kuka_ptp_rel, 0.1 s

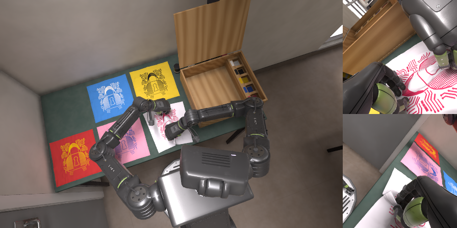R joints 55 33 -85 118 64 -54 -11, 305 21 13, 1 1 -100, -4 100 1, 0, tips 17 38 121, 21 53 123, 4 47 123, -13 51 122, -27 52 109. L joints 59 29 -75 88 87 -58 -41, 456 22 14, 0 0 -100, -1 100 0, 11, tips 16 -26 124, 21 -56 124, 4 -49 124, -12 -49 122, -27 -51 110. Torso joints 412. Base. Camera 43 82 1194, 32 -8 -95, -32 -95 -3

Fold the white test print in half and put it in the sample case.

R: SET_ring({ring_x 0.0, ring_y -0.9, ring_z -0.3})
R: SET_little({little_x -0.2, little_y -1.0, little_z 0.0})
L: GRIP(0.0)
L: SET_thumb({thumb_x 0.6, thumb_y -4.4, thumb_z -2.7})
L: SET_index({index_x -0.4, index_y 2.8, index_z -1.1})
L: SET_middle({middle_x 0.1, middle_y 2.1, middle_z -0.7})
L: SET_ring({ring_x 0.0, ring_y 1.1, ring_z 0.0})
L: SET_little({little_x -0.4, little_y 1.5, little_z -0.1})
